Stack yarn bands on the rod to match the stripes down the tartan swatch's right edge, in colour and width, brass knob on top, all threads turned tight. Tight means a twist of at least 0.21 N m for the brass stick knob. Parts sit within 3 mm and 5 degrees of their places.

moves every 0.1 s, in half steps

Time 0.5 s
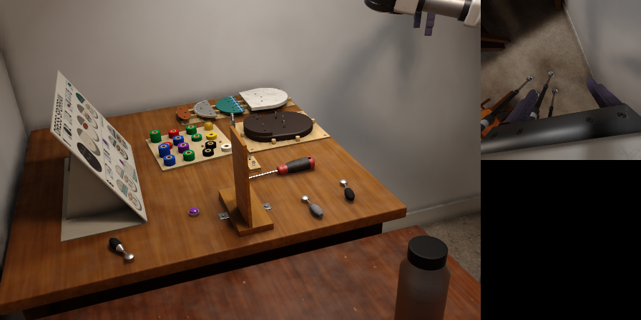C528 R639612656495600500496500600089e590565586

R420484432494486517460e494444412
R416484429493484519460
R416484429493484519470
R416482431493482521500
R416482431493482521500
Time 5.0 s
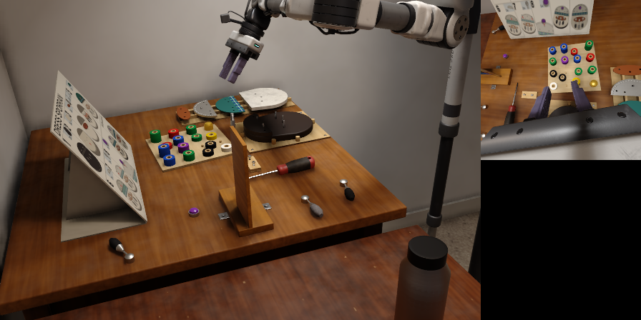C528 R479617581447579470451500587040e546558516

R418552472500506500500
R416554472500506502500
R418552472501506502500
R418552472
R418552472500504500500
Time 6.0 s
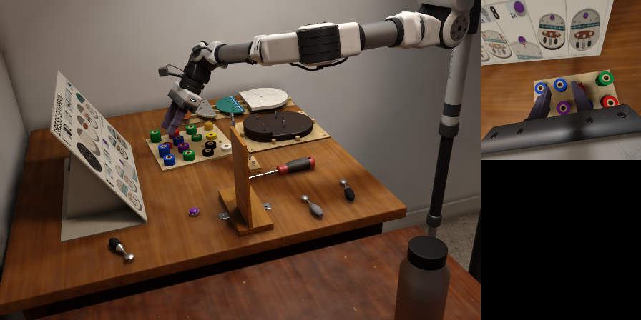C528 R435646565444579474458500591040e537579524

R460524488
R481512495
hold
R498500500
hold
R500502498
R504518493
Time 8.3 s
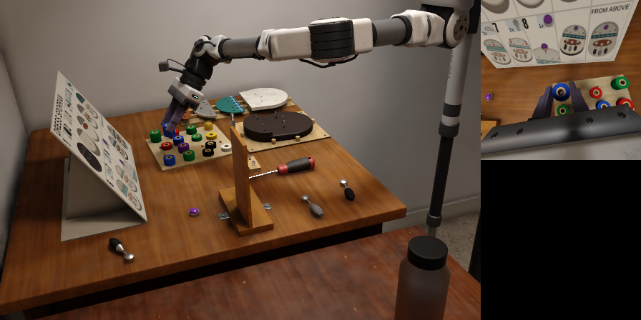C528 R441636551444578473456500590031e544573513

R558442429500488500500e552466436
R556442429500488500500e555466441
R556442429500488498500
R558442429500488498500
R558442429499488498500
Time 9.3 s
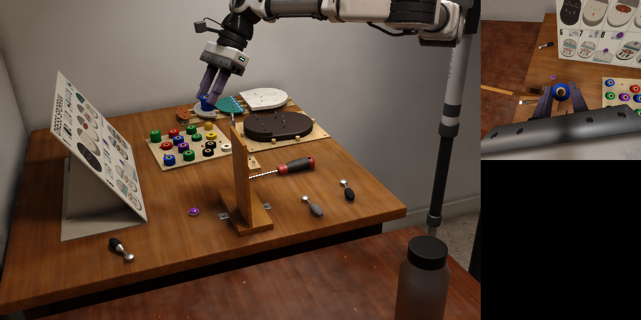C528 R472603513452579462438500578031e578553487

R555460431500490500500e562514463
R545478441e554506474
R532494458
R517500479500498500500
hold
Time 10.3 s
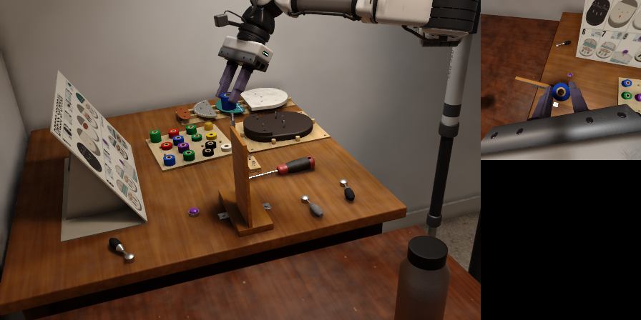C528 R484600499454579459434500575031e591556481

R508530492
R503534497
R500550500
R500566500
R500580500
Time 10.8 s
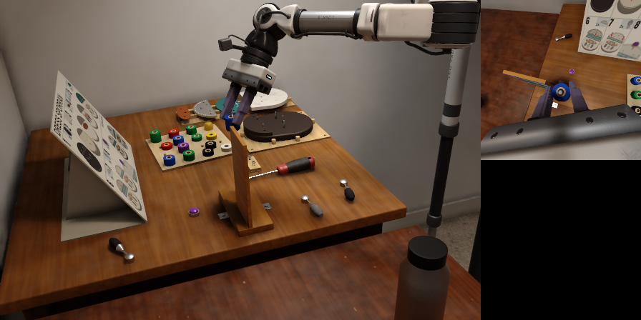C528 R485613498454579459434500575031e591561479

R500590500
R500594500e492554492
R502594500500500500496
R501594502
R500592502
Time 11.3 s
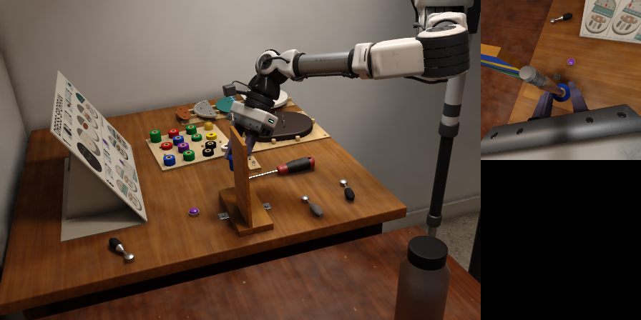C528 R485639498454579459434500575031e589574477

R500586502
R500576500500500500510
R500556502500500500511
R500536502
R500516500
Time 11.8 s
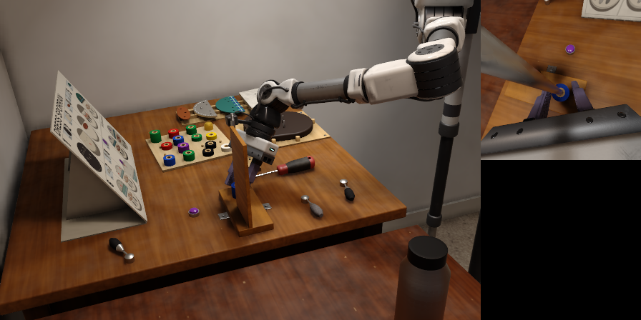C528 R485655498454579459434501575041e586583478

R500504498
hold
hold
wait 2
R512484511e507498496
R523468524
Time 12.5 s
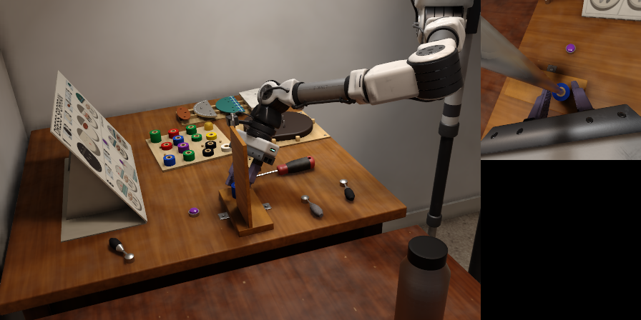C528 R486654499454579459434500575040e587583477

R520460544500494502500
R510464564500486500500
R488480577498480500500
R468498583498476500500
R459506585500472500500e397526562
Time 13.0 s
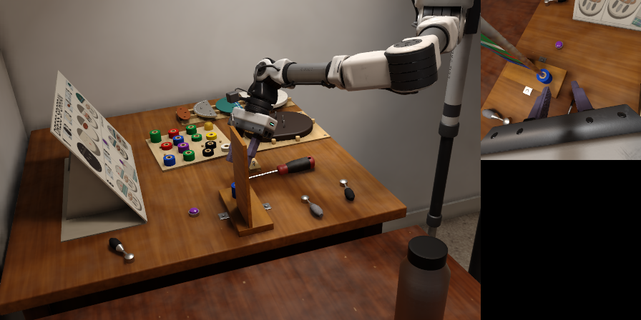C528 R485647517460578453424500565040e573582484

R459506585500470500500e401526571
R459506585500472500500e407526579
R459504585500472500500
R459506585500472500500
R459508587498472500500e425504599
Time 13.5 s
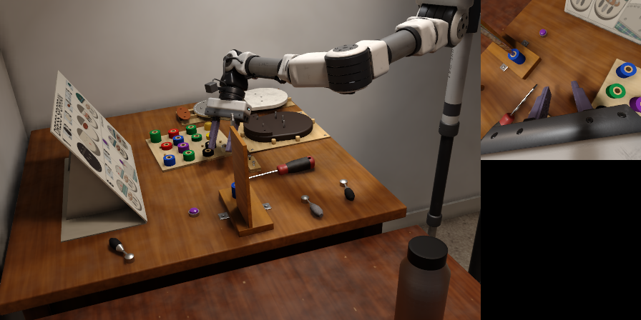C528 R474649540474579444409500542040e548588506

R459506585500476500500e432494603
R463504580500480500500e446484598
R471504561500486502500e460478581
R480504542500492502500
R489500520
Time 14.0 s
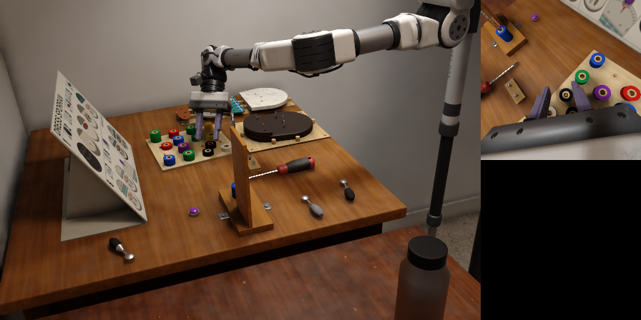C528 R465650558484578440403500525040e535585529

hold
hold
hold
R500522500
R500544500500500498496
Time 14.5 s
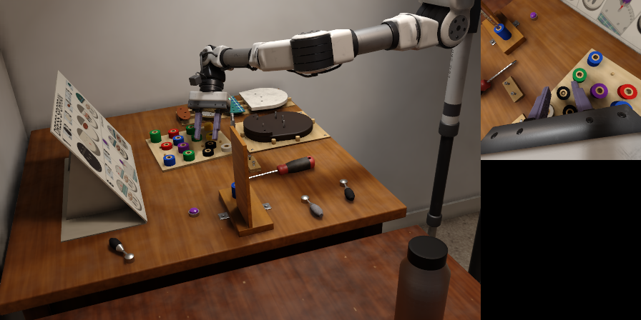C528 R464652559484578440403500525040e535586530

R498550500
R500542500502500500500
R500524498
R500508498500500500496
hold
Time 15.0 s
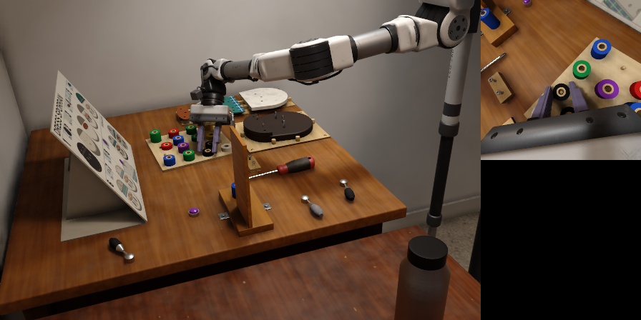C528 R464660559484579441403500525032e535590531

R500500500500500500496
hold
hold
hold
R500476500500500500496
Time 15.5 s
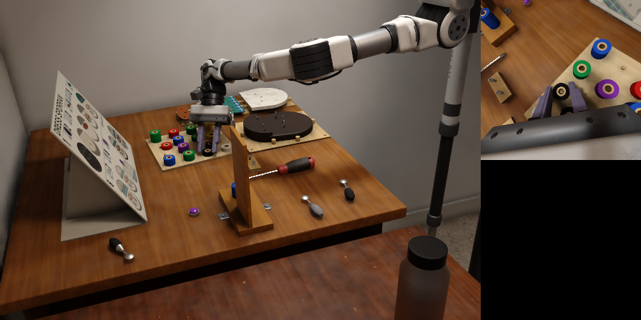C528 R464660559485579441403500525031e535590531

R500448498500502500500
R506424483500504500500
R513416464500506500500
R520418441500512500500e533450430
R525428428500518500500e547456415
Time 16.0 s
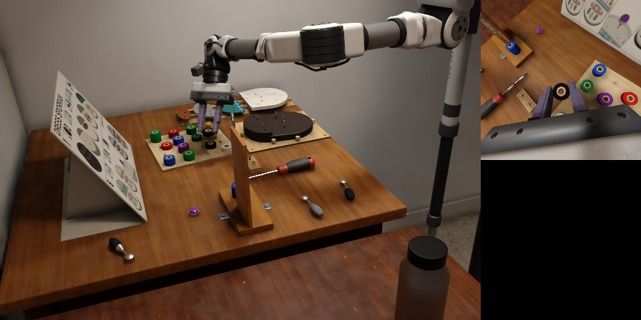C528 R467642552481579442405500531031e539579520

R527434422500522500500
R524434424500524498500
R524434424500526498500
R524434424500526500500
R526434424500526500500
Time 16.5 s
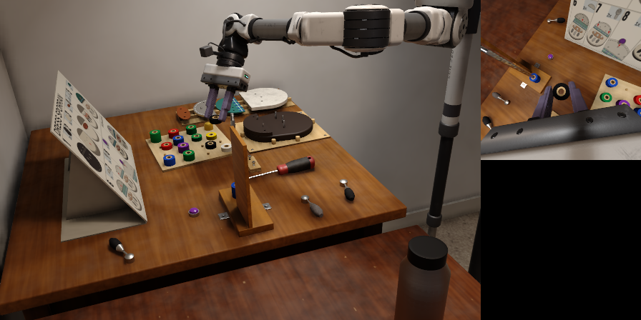C528 R474623531468579448415500552031e558566498

R526434424500526500500
R526434424500526500500e590470443
R524436424500524500500e588480449
R525442422500522500500
R525454422500518500500
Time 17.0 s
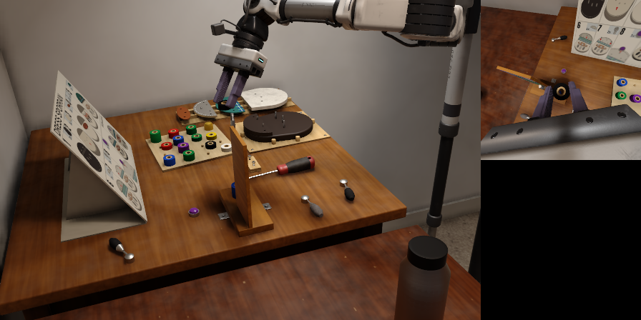C528 R482604507456579457431500572031e582558483

R522474435500512500500
R515492452500506500500
R508502475500502500500
R502502492
hold
R500500500
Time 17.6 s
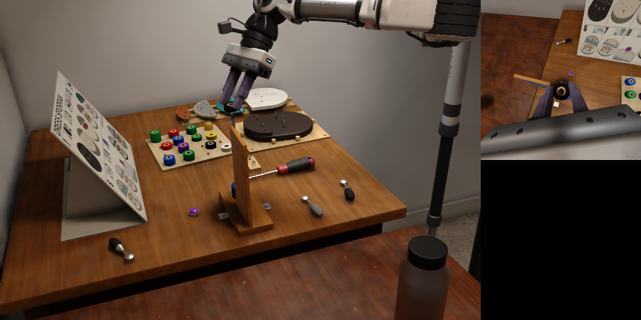C528 R485602499454579459434500575031e592558479

R500502500
R500514500
R502530500
R502550500
R500566500
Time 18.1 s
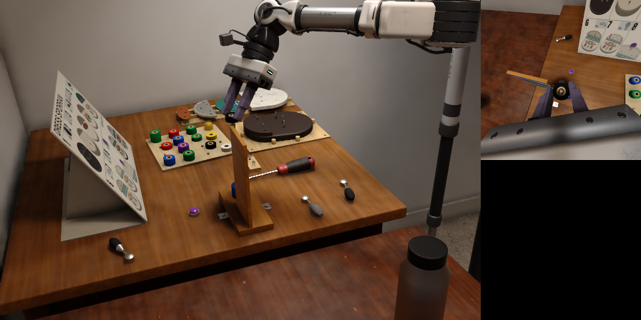C528 R485610498454579459434500575031e592560479

R500584502e492548492
R500596500
R500602500
R500602500
R501598502
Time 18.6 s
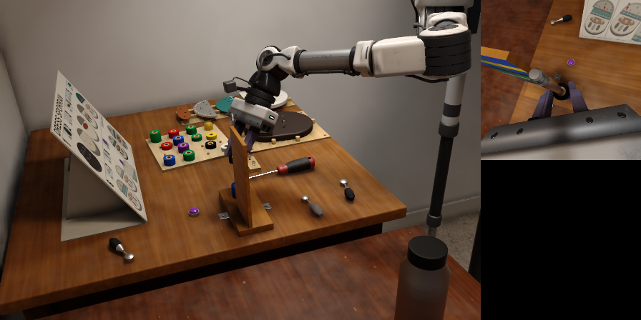C528 R485637498454579459434500575031e590574477

R500588502500500502510
R500566500
R500542500e498530500
R500520500
R500506500
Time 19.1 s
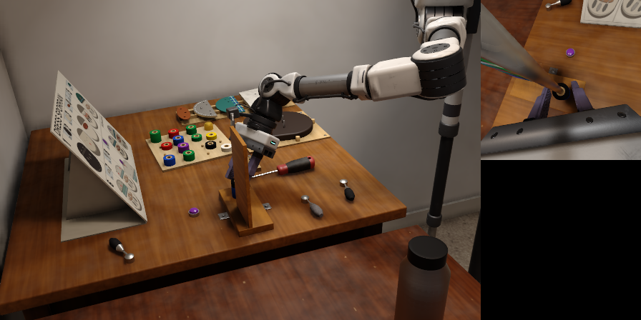C528 R485650499453578459434500575041e588583477

hold
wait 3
R519488517
R528478537
R504480561500502498500
R470492581500504498500
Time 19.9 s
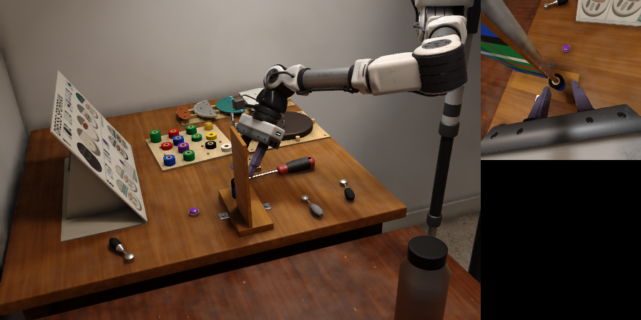C528 R488647506453579460435500576041e586581478

R446502588500508500500
R434506587500512500500e420516543
R430506586500514500500e421518547
R430506586500514500500e424514554
R430506586500516500500e429510555
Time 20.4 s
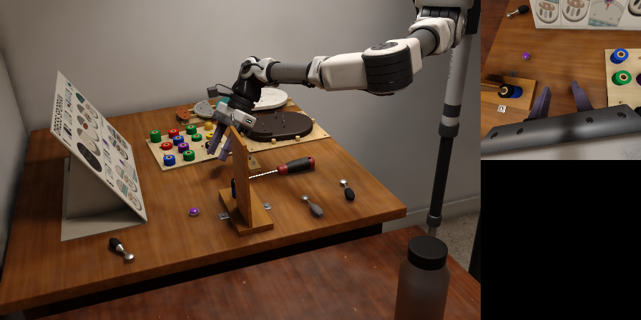C528 R470648530450579465443500582041e565584490

R432508587500516500500
R433508585502514500500
R434506579502514500500
R448504564500510500500
R465504545
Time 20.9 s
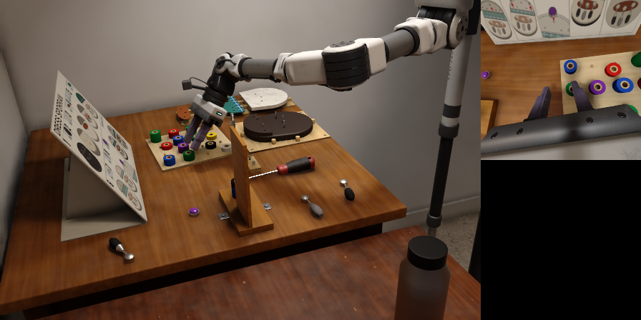C528 R453650552446579471453500588041e548586506

R482502523
hold
hold
hold
hold
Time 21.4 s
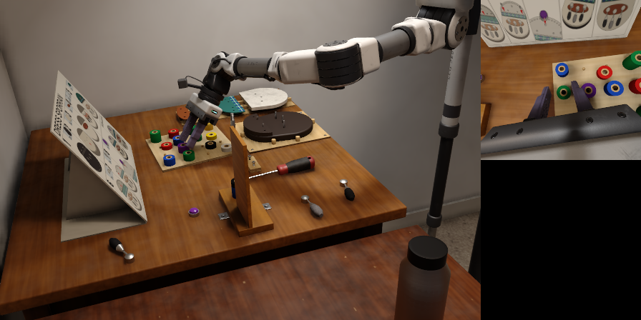C528 R451650554446579472454500589041e546586509

R500520500500502500500
R498538500500502502496
R498542500
R498534500e504526499
R500522500e504522499
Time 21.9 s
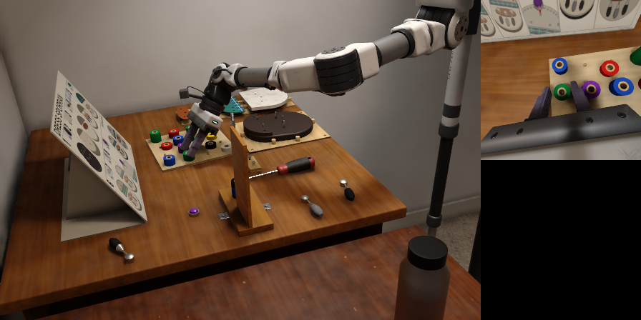C528 R450658554445579472455500589037e546591509

R500508498500500500496e502506499
R500500500
R500498500500500500496
hold
hold
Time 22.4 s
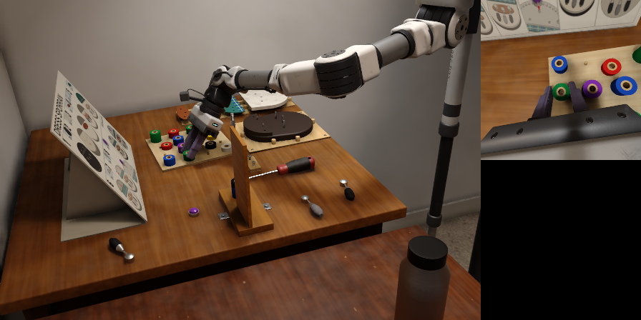C528 R450659554445579472455500589031e546592509

R500476500
R503448497500500500496
R512424482
R520414466500498500500
R531420448500494500500
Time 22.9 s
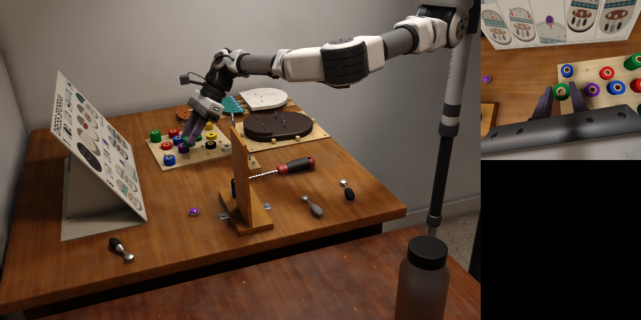C528 R453644550445579472454500589031e549583505

R540430435500492500500
R543434430500490500500e554466447
R544434428500490498500e555468451
R544434428500488498500
R543434430500488500500
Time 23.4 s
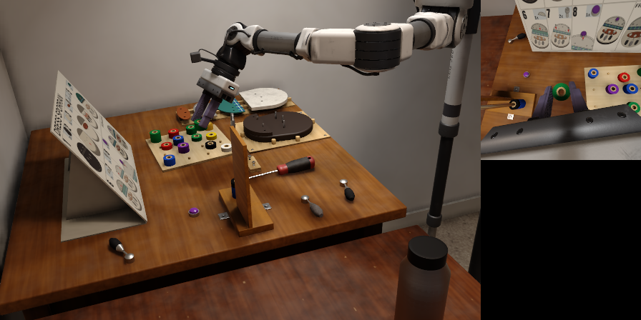C528 R465625532448579467446499584031e564573491

R543434430500488500500
R542434428498488500500
R542434428498488500500
R543434430500490500500
R546442429500490498500e562480474
